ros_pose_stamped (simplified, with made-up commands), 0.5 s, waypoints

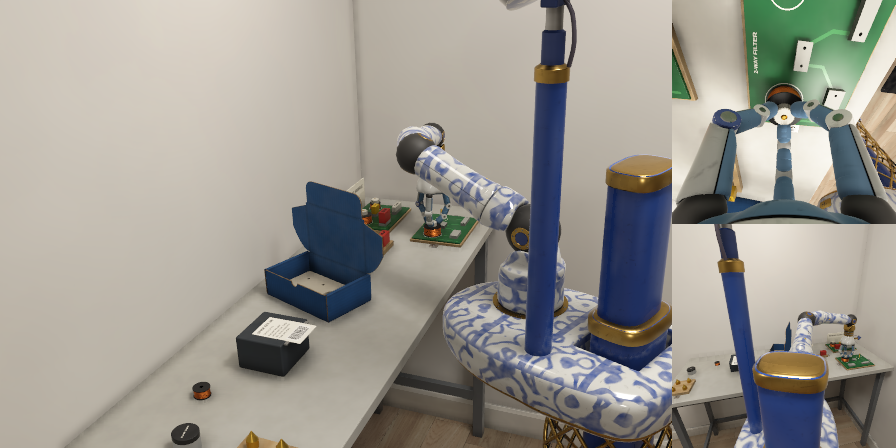R 564 -258 905, 0 0 -100, -100 1 0, 19, tips 0 -17 147, 15 8 146, -16 9 146. Base. Camera -729 1224 1691, 70 -61 -37, -67 -74 -6
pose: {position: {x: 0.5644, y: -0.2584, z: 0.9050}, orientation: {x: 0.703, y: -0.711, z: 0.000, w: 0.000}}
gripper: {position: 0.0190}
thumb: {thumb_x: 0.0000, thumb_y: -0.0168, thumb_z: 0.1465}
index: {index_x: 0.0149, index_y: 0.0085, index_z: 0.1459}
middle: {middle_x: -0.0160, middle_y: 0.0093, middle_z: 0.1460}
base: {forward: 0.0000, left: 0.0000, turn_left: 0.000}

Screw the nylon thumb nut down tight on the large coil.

pose: {position: {x: 0.5641, y: -0.2572, z: 0.9076}, orientation: {x: 0.389, y: -0.921, z: 0.004, w: 0.001}}
gripper: {position: 0.0044}
thumb: {thumb_x: 0.0000, thumb_y: -0.0022, thumb_z: 0.1392}
index: {index_x: -0.0039, index_y: 0.0007, index_z: 0.1354}
middle: {middle_x: 0.0006, middle_y: -0.0028, middle_z: 0.1358}
base: {forward: -0.0001, left: 0.0001, turn_left: 0.000}
